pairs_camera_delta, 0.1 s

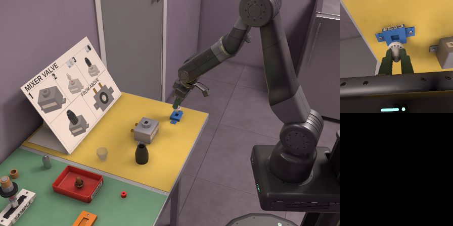R 29 -36 1485, -31 64 70, -46 54 -70, 15. Camera 965, 2 -78 -62

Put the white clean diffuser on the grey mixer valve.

position x=-2 y=-31 z=-29 grip=-15
